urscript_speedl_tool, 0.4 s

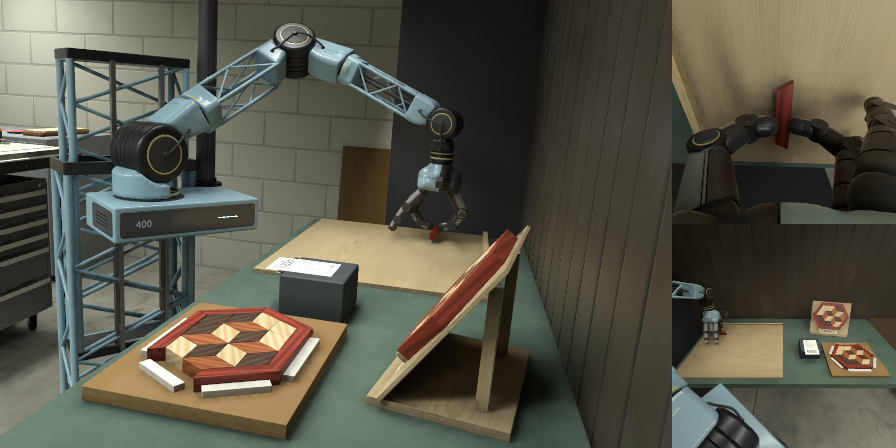R 283 323 1500, 0 100 0, -97 0 24, 12, tips 0 -20 158, 30 109 169, 0 16 160, -30 109 169. Base. Camera 361, 1 21 98, 100 -6 0

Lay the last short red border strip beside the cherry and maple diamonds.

speedl(in_tool([0.190, 0.048, -0.111, -0.01, -0.02, -0.12]), a=5)
rq_move(255)
set_thumb([0.000, 0.000, 0.000])
set_index([0.000, 0.000, 0.000])
set_middle([0.000, 0.000, 0.000])
set_ring([0.000, 0.000, 0.000])
set_base([0.000, 0.000, 0.000])
